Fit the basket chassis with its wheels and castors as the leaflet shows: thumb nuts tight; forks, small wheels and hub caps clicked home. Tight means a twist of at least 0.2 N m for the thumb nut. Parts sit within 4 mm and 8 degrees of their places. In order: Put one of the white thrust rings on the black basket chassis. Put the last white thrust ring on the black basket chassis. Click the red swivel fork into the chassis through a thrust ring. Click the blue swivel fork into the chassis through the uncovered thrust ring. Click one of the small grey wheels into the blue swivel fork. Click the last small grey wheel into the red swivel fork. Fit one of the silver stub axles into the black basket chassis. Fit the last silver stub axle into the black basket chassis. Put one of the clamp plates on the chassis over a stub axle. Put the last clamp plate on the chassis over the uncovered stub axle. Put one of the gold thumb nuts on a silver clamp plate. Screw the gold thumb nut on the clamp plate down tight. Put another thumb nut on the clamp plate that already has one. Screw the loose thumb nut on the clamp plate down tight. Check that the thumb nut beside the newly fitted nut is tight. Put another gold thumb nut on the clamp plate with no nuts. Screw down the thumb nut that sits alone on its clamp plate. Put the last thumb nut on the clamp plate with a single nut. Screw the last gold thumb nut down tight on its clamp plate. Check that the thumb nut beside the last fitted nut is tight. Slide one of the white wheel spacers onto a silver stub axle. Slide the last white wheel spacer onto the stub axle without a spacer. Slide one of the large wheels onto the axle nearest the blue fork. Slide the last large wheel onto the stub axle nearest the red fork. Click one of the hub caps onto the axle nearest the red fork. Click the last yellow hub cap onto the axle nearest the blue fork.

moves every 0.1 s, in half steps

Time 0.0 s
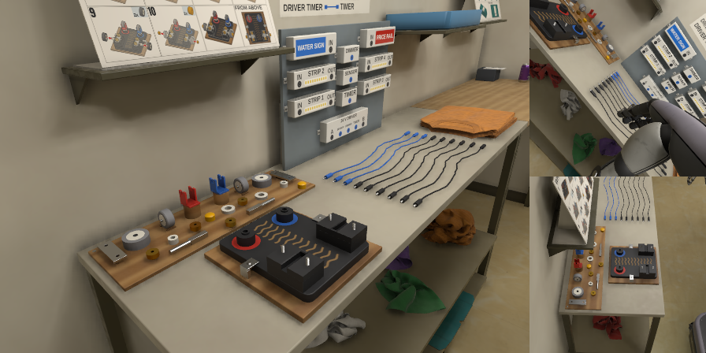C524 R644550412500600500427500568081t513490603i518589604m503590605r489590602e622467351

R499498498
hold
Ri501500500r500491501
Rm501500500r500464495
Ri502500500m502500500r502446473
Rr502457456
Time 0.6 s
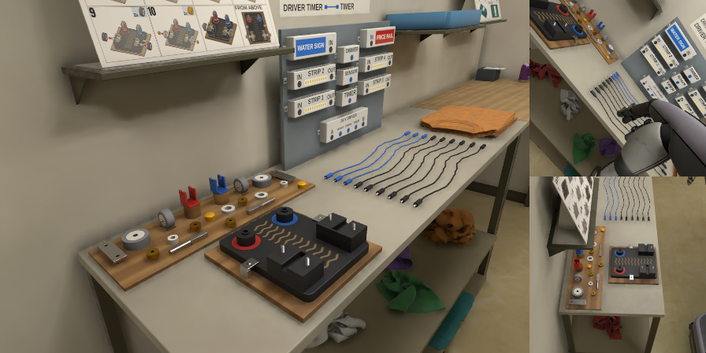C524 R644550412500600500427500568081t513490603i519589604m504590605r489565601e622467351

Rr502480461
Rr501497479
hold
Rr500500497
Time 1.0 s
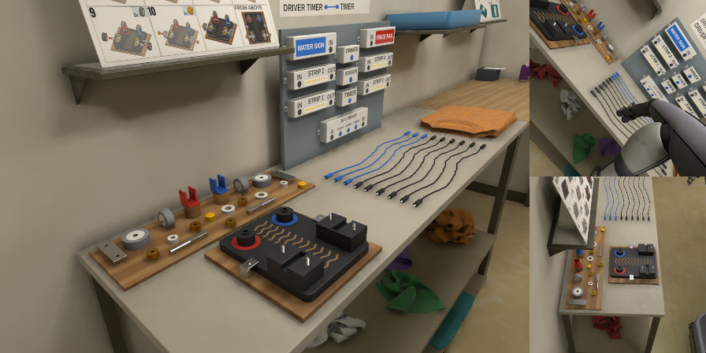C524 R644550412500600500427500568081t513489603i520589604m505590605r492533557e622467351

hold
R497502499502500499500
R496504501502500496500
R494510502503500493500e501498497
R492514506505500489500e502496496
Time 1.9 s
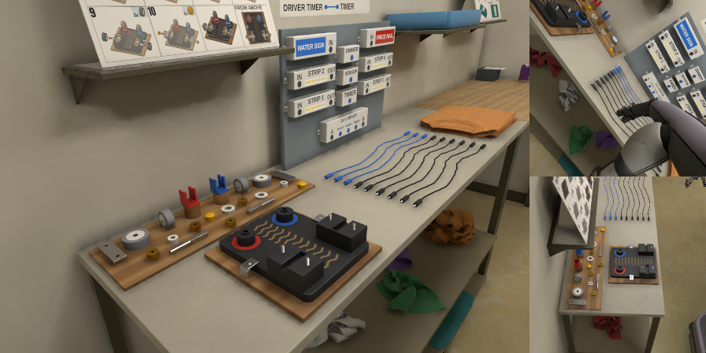C524 R643554414508600504427504568081t513489603i520589604m505590605r491533556e622465350

R478528507510498469500e499488488
R477530506511496466500e501488487
R475528502513496462500e502486484
R473524499512494458500e500486483
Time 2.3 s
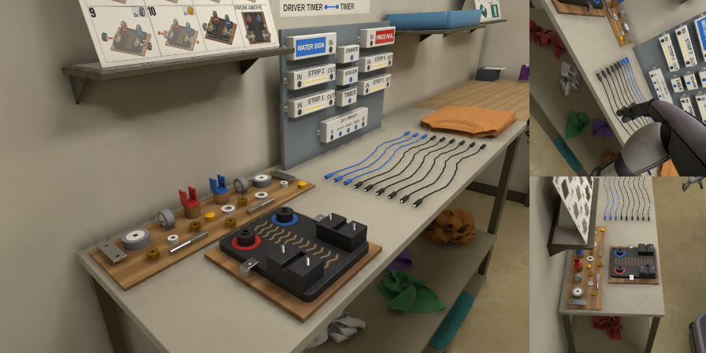C524 R640559415527596510428513568081t513489603i520589604m505590605r491533556e622464348

R471518496512494453500e501484480
R467512491511492449500e501484480
R463506484510490447500e502484482
R454504475510488447500e506486484
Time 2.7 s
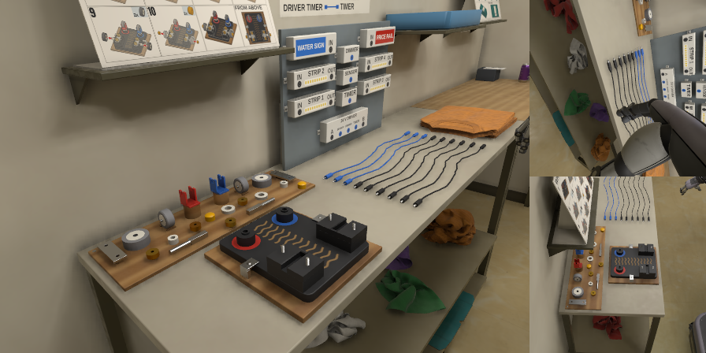C524 R636562415550585518430527566081t513489603i520589604m505590605r491533556e622461345

R445506465506488448500e510490490
R432506454504488449500e517496496
R422502442502486450500e521500503
R417490431501484451500e525502505
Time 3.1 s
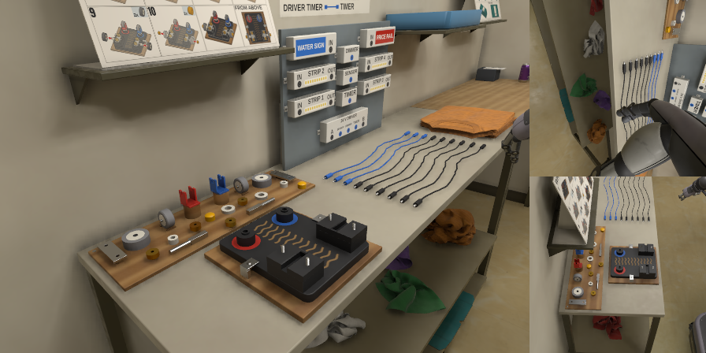C524 R627562409569568524436544563081t513489603i520589604m505590605r491533556e624460344

R417474424501482451500e527504508
R417458416502482453500e531506510
R409452409499478460500e538516520
R394462405493478478500e553534539
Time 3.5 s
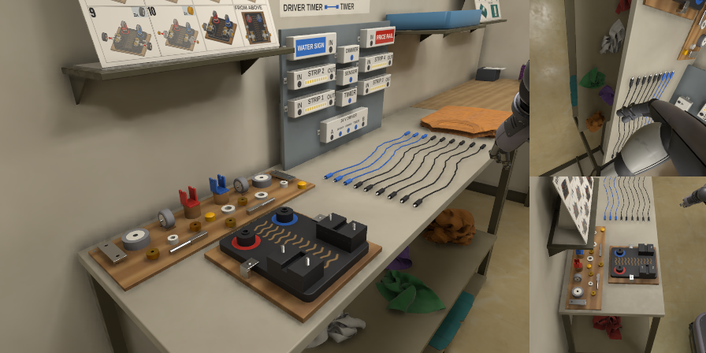C524 R614557397581549532442559557081t513489603i520589604m505590605r491533556e629461345

R379478408482478505500e568558558
R373488417474482530500e582582570
R381482431469488547500e589598570
R397466444469496555500e593608562
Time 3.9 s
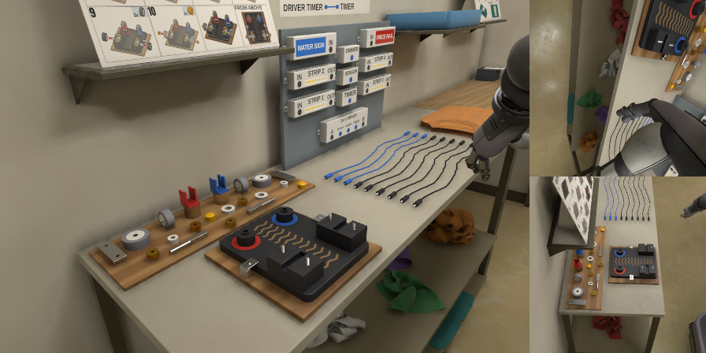C524 R595555383573559535432559543081t513489603i520589604m505590605r491533556e640471355

R419448459472502558500e594612550
R444434475474508558500e594616535
R470424491478512556500e594614521
R495418506481516554500e588612508
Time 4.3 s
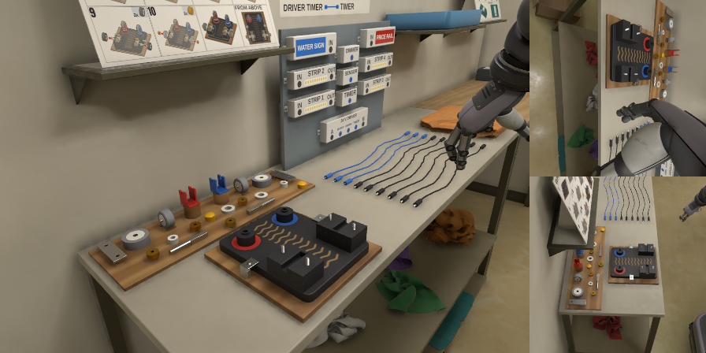C524 R584547378552582523417542537081t513489603i520589604m505590605r491533556e654488362

R517416518484520552500e584610496
R536420524487524548500e579602485
R555426528489526544500e574598477
R569434530490528538500
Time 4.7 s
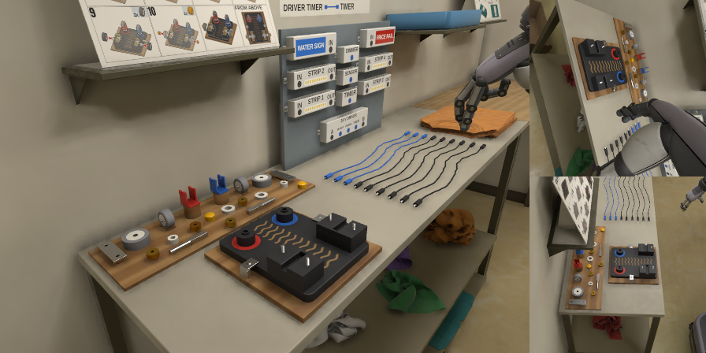C524 R587535381529595511413522544081t513489603i520589604m505590605r491533556e667505361

R579442531492528534500
R584450527493528532500
R583458523495526528500e548566460
R581466520496524522500e541552460
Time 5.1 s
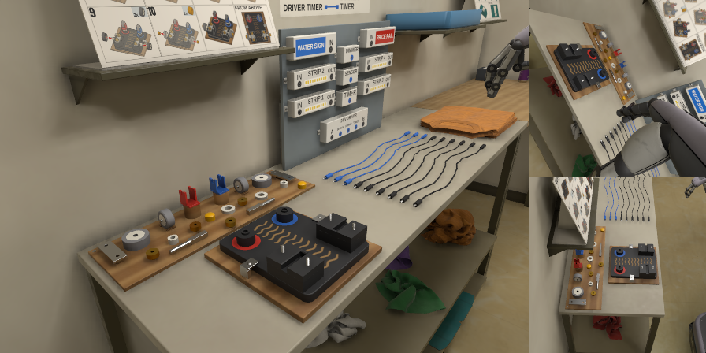C524 R599527385512599504417508556081t513489603i520589604m505590605r491533556e676518355

R576474516495522518500e536544461
R570480510496520515500e530540465
R558484507499518513500e525532469
R547488505498514508500
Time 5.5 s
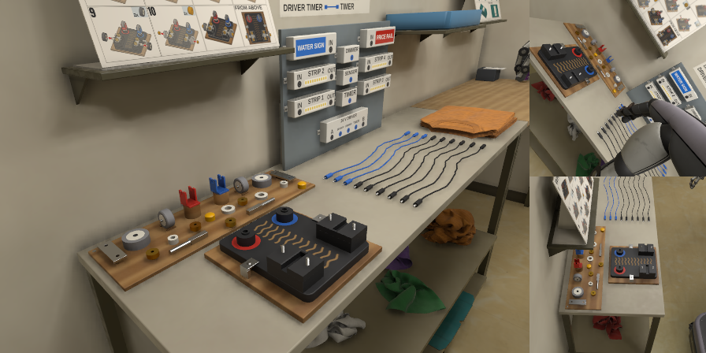C524 R610523387503600500424502565081t513489603i520589604m505590605r491533556e681524350

R533490502499510506500
R520494501499506503500
hold
hold
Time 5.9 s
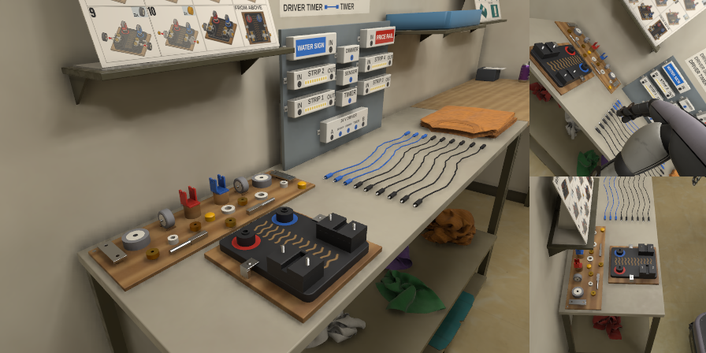C524 R614522388500600500427500568081t513489603i520589604m505590605r491533556e683526347

hold
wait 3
R495498496
hold
hold
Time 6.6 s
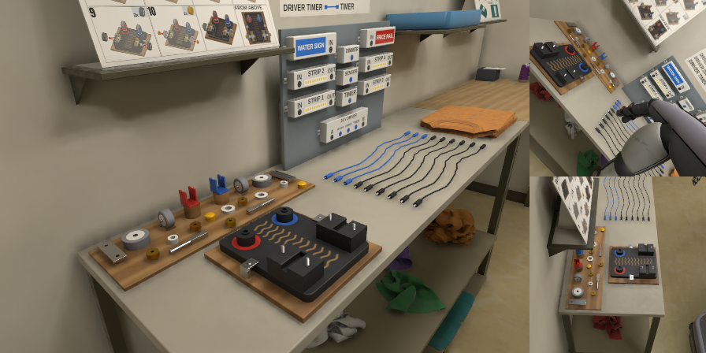C524 R614522388500600500427500568081t513489603i520589604m505590605r491533556e683526348

hold
hold
hold
B506499505
B517497513
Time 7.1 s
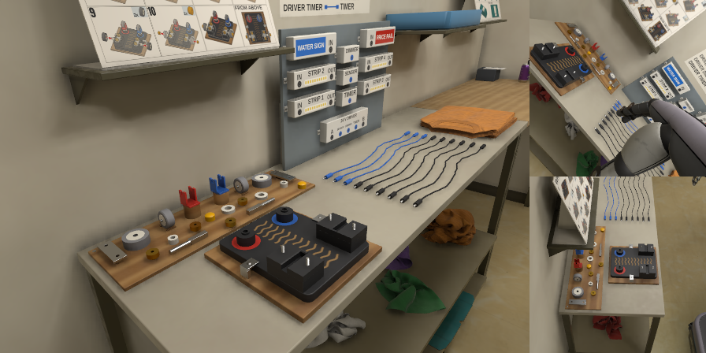C524 R614522388500600500426500568081t513489603i520589604m505590605r491533556e682526349

B530494523
B541492532
B551491540
B558490545
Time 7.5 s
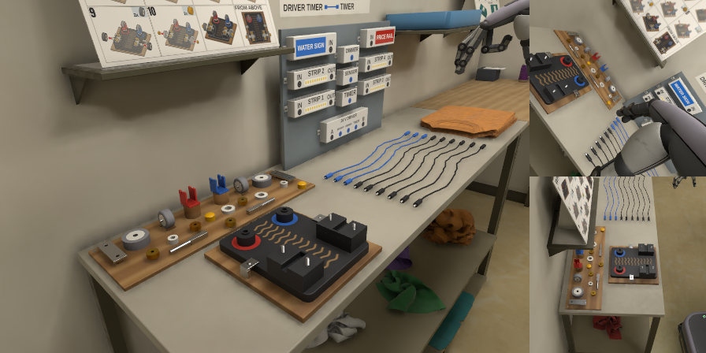C524 R588522403500600500420500559081t513489603i520589604m505590605r491533556e663526367

B562490548
B564490550
B562490549
B557490545
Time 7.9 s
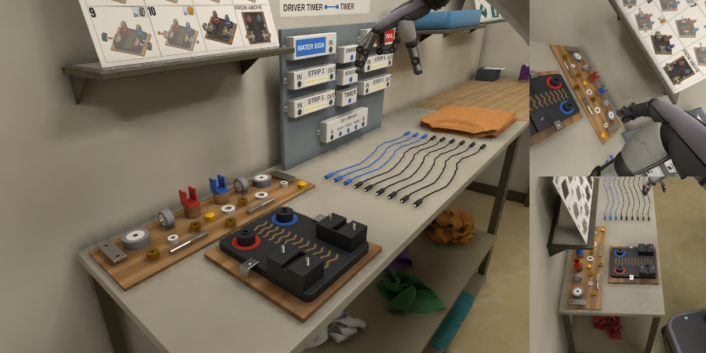C524 R554522417500600500413500549081t513489603i520589604m505590605r491533556e630526394

B550492539
B541493532
B529495523
B516497513
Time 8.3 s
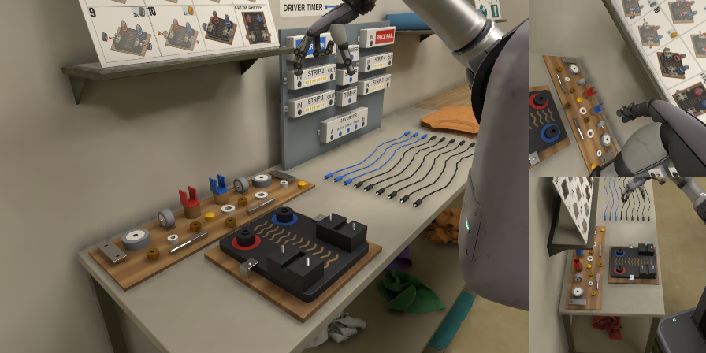C524 R526522425501600500408501539081t513489603i520589604m505590605r491533556e606526409

hold
hold
hold
hold
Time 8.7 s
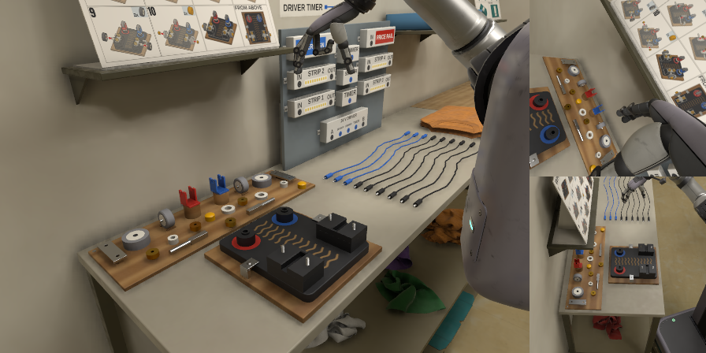C524 R527522424500600500408500539081t513489603i520589604m505590605r491533556e604526410

hold
hold
hold
hold
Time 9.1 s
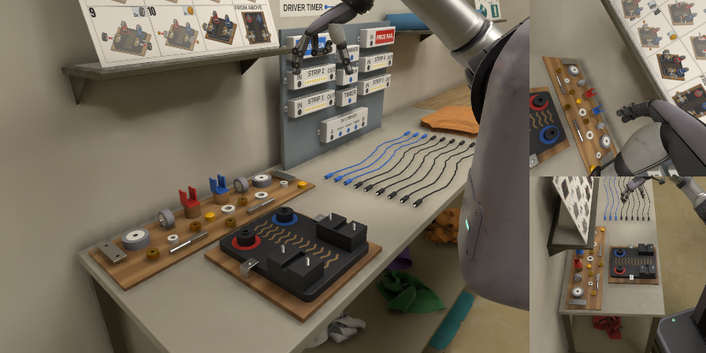C524 R526522425500600500408500539081t513489603i520589604m505590605r491533556e604526410

R499502498
R499510498e500512500
R499524498e500526500
R499540498e500544500
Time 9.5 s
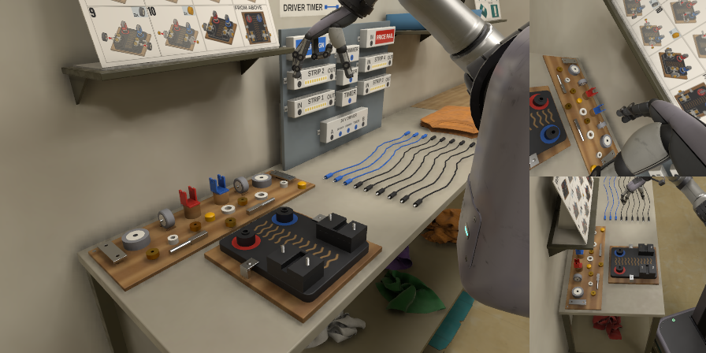C524 R526524425500600500408500539081t513489603i520589604m505590605r491533556e604528410

R499556498e502554499
R499570498e505566497
R498572497e505568497
R499566498e502566499
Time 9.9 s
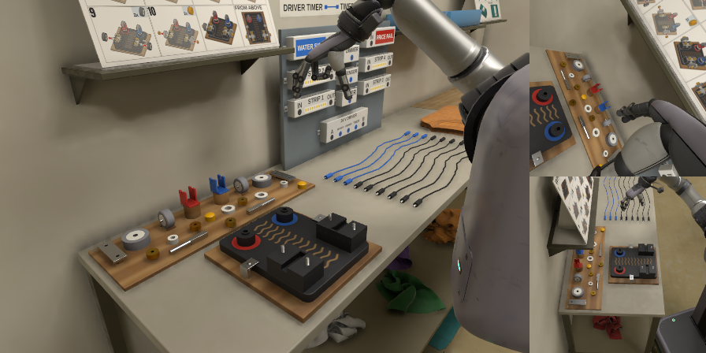C524 R526535425500600500408500539081t513489603i520589604m505590605r491533556e605537410

R499564498e502564499
R499564498e502564499
R499564498e500564500
R499562498e500564500
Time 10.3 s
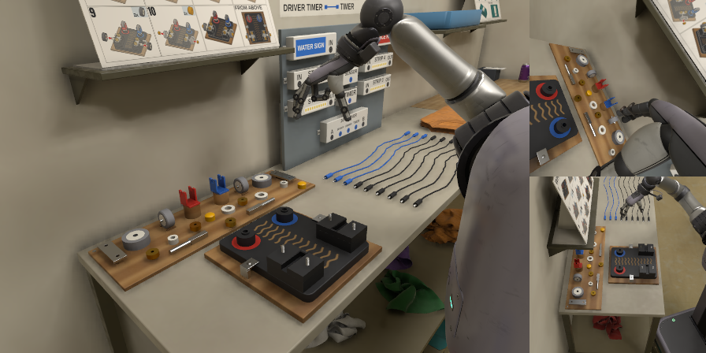C524 R526545425500600500408500539081t513489603i520589604m505590605r491533556e605547410

R499560498e498564501
R499560498e498564501
R498558497e498562501
R499550498e495556503
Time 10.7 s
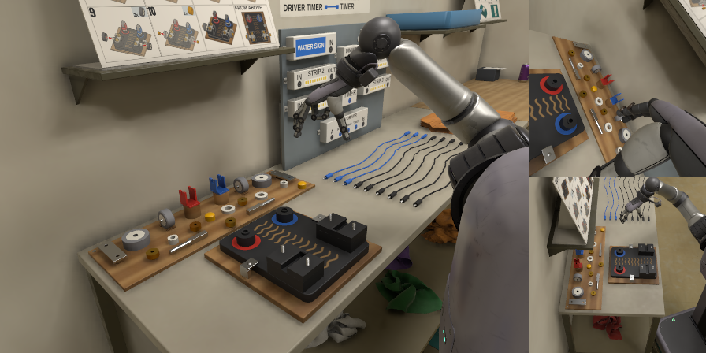C524 R526554425500600500408500539081t513489603i520589604m505590605r491533556e605557410

R499536498e495544503
hold
hold
hold
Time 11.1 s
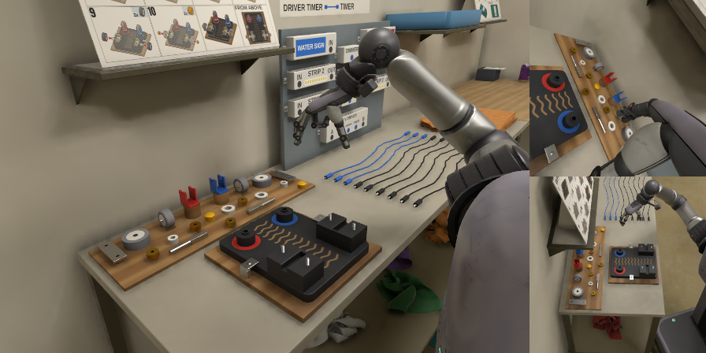C524 R526558425500600500408500539081t513489603i520589604m505590605r491533556e604562410

hold
R487500509500508500500t500501501i500499501m500498500
R476502521500516500500t500504501i500496501m500496500
R466516535500526500500t500506502i500494502
R457532544500532500500t500517504i500490502m500492501r500500498
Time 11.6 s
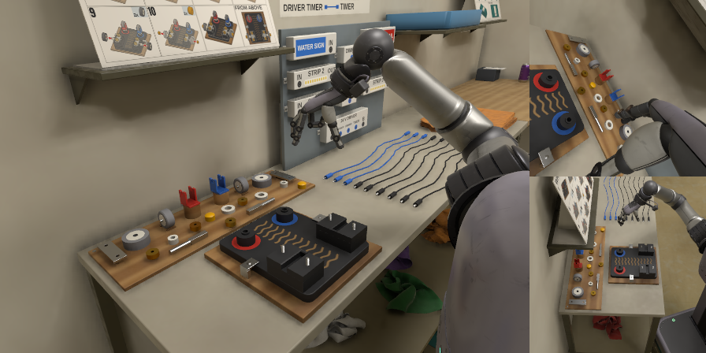C524 R524558427500600500410500543081t513491604i520585606m505587605r491533556e603560411

R453542549500536500500t500504501i500500499m500499500r500501500
R453550551500536500500t500512502i500497500m500492500r500501499
R451552553500538500500t500495498i500503498m500498499r500500501
R451552553503538501500t500497498i500498499m500496499
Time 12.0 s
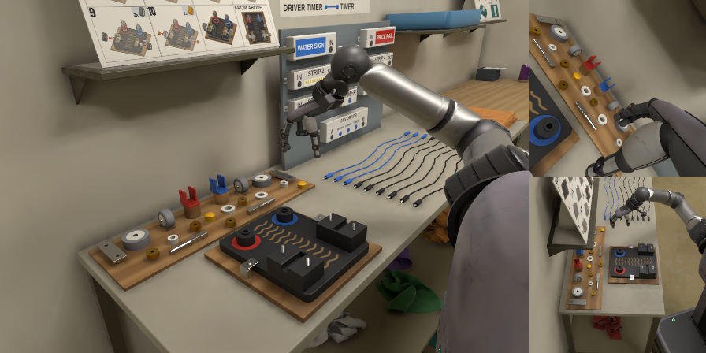C524 R517564434500600499420501560065t513503606i520580606m505581606r491534555e600557413

R451552553503538501500t500496498i500498499m500498500
R451552553503538501500t500501499i500495500m500495500
R451554553501538502500t500504500
R451552553501538502500t500505500i500495500m500495500
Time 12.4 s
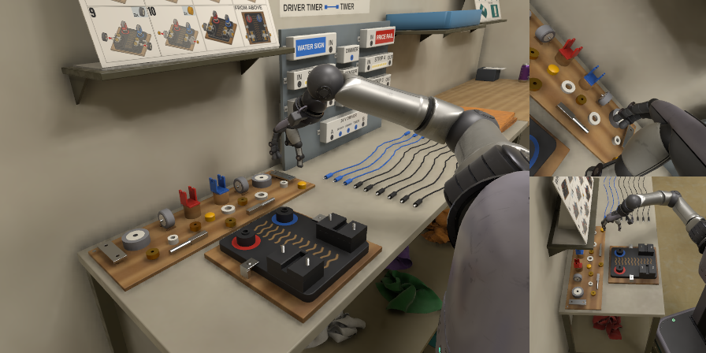C524 R509574444500600500436501577063t513501605i520576605m505576605r492534555e595553415

R451552553501538502500t500505500i500496500
R450552551502538499500t500504500i500495500m500495500
R450552551502538499500t500504500
R452552550502536499500t500504500i500495500m500495500
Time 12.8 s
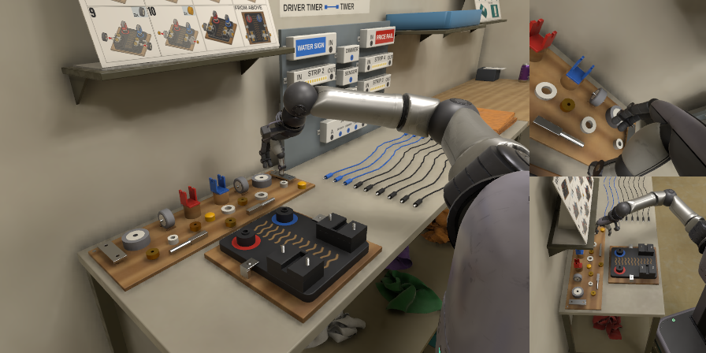C524 R501582452501600499453501588052t513506605i520571605m505571605r492534555e586548418

R454552550501536502500t500504500m500496500
R457554546501534502500t500504500
R468560534501526502500t500506500i500497500m500497500
R479562522t501518497i500491499m500492498r500500498
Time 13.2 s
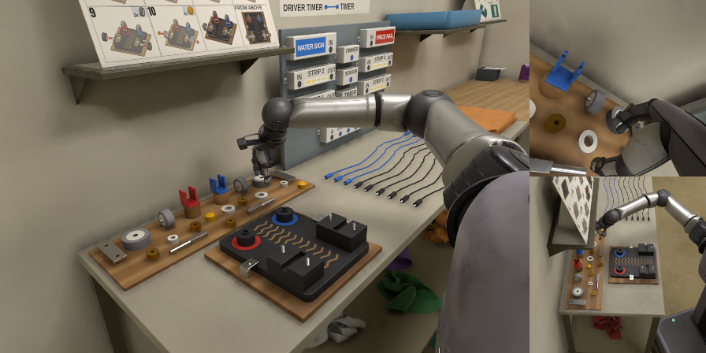C524 R495590459500600499468501595045t513510605i520567605m505567605r492534555e575544419

R490548510501508502500t500503500i500498500m500498500r500501500
Rt500496500i500502500m500502500r500500501
Rm500505501r500500501
hold
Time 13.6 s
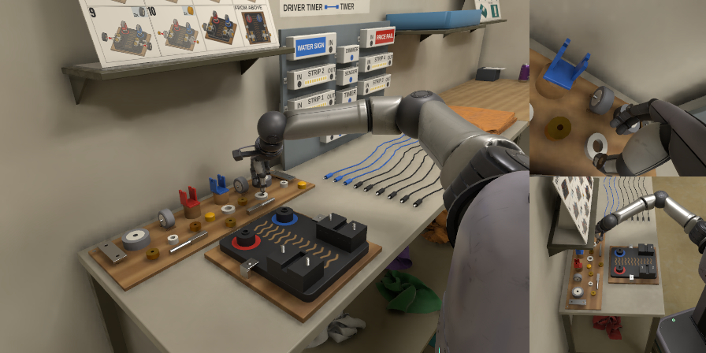C524 R493597461500600500473500596040t513514604i520565605m505565605r492534556e573544419

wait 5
R502498499
hold
hold
hold
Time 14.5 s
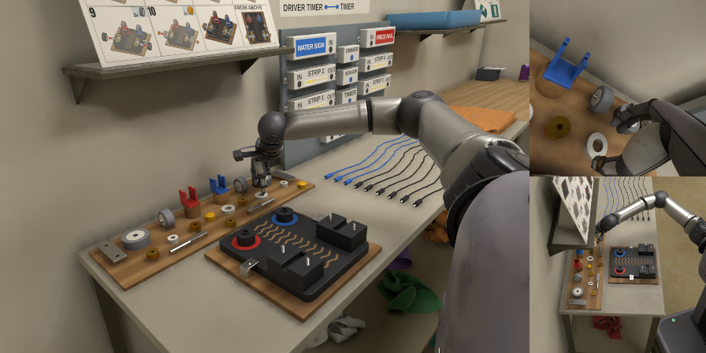C524 R493597461500600500473500596042t513512604i520566605m505567605r492534556e573544419

R501510497502500499500
R502524496
R502534496
R502536496
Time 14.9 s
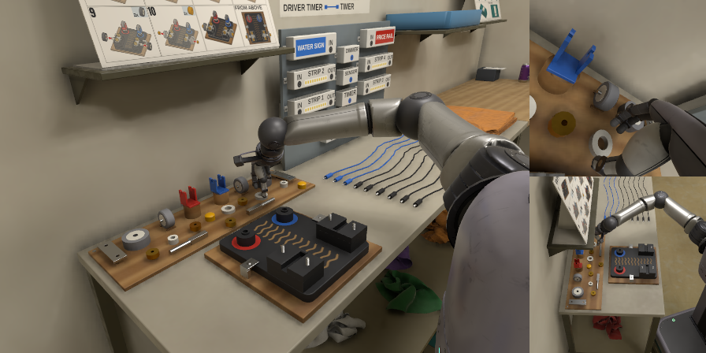C524 R493601461500600500473500596042t513512604i520566605m505567605r492534556e573545419

R501526497
hold
hold
Rt500505500i500496500m500496500
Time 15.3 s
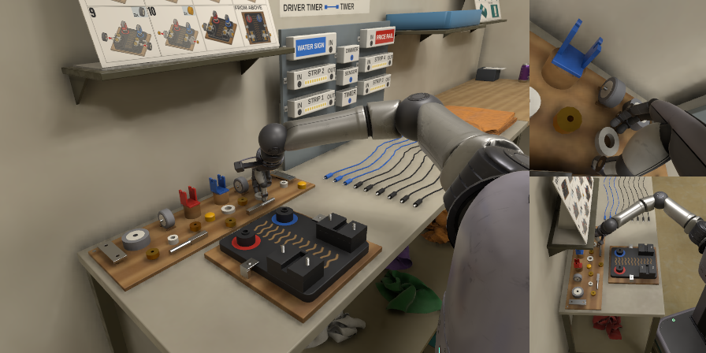C524 R493603461500600500473500596042t513512604i520566605m505567605r492534556e572545419

Rt500506500i500495500m500495500
hold
Rt500505500i500496500m500495500
Rt500504500i500496500m500495500
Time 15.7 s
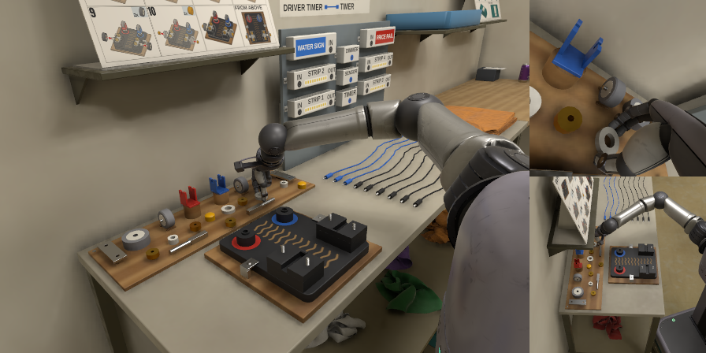C524 R493603461500600500473500596032t513516604i520560605m505560605r492534556e572545419

Rt500504500i500496500m500495500
Rt500505500i500495500m500495500
Rt500501500i501500500m501500500
Rt500506499i500499499m500499499r500500499
Rt500510498i499497499m500497499r500500497
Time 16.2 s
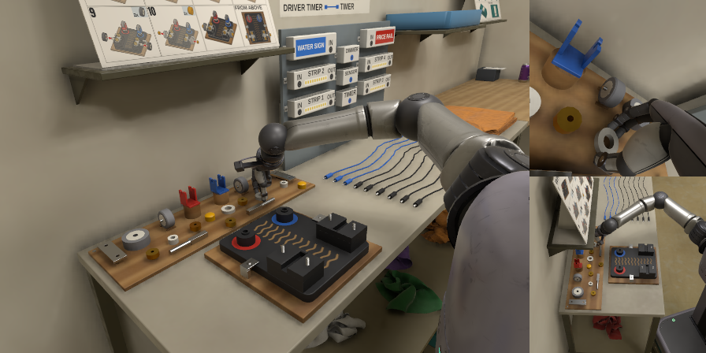C524 R493603461500600500473500596030t513516605i520559605m505558605r492534555e572545419

Rt501513497i499495499m500495498
hold
Ri499494499m500494498r500500498
Rr500500498
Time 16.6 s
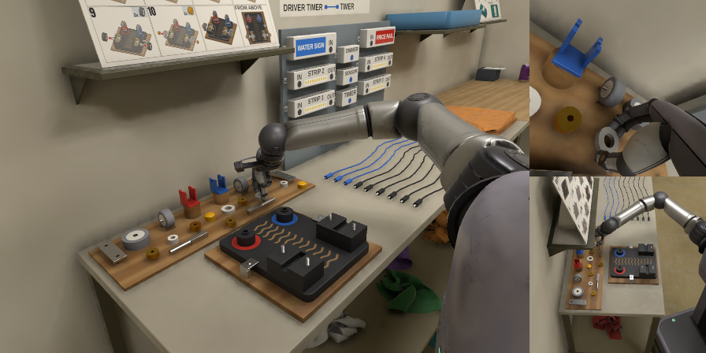C524 R493603461500600500473500596027t513518604i520558605m506558605r492534553e572545419

Rr500500498
Rr500500498
hold
R501496497r500501498
R504472485
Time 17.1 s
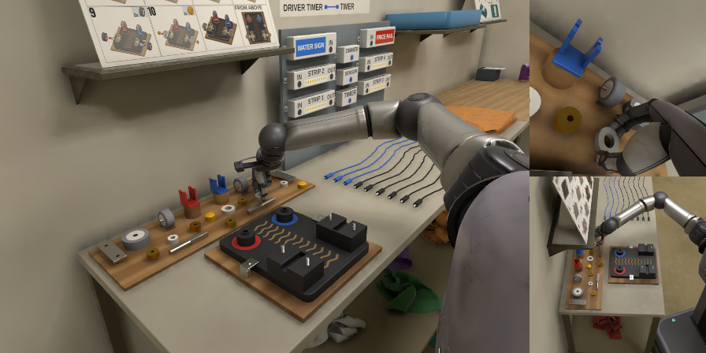C524 R493603461500600500473500596027t513518604i520558605m505557605r492534549e572546419

R511446466500496500500t501509499m500495499r500501498
R523430427500490500500t500508499i500495499m500496499
R535428391501486502500r500501499
R544434366501482502500t500510498
